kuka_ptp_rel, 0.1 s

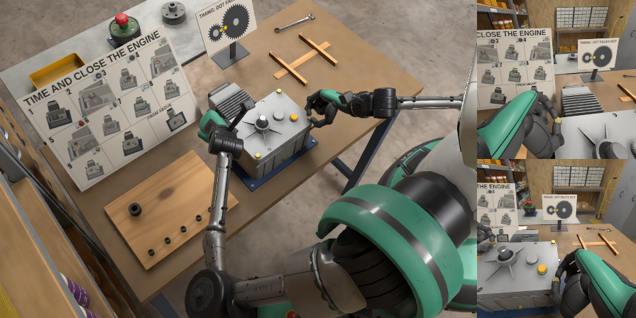R joints 4 50 -41 130 4 -57 98, 392 -96 1008, 21 53 -82, 93 -37 0, 1, tips 18 35 106, 18 59 108, 7 44 65, -9 40 59, -21 40 53. L joints 29 42 -49 102 30 -45 74, 518 89 1006, 11 -56 -82, -98 -19 0, 1, tips 16 -35 105, 18 -58 108, 6 -44 65, -10 -40 58, -21 -40 53. Torso joints 440. Base. Camera 5 471 1926, 39 -32 -87, -63 -78 0

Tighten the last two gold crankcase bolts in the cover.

R: PTP_REL {A1 -0.75, A2 -4.43, A3 -0.69, A4 -0.38, A5 -5.93, A6 -6.03, A7 3.51}
R: GRIP(0.5)
R: SET_middle({middle_x 0.0, middle_y 0.5, middle_z -1.0})
R: SET_little({little_x -0.1, little_y 0.3, little_z -1.1})
L: PTP_REL {A1 3.91, A2 0.64, A3 -3.16, A4 -3.83, A5 13.69, A6 2.31, A7 -14.74}
L: GRIP(0.0)
L: SET_little({little_x -0.4, little_y -1.0, little_z -1.3})
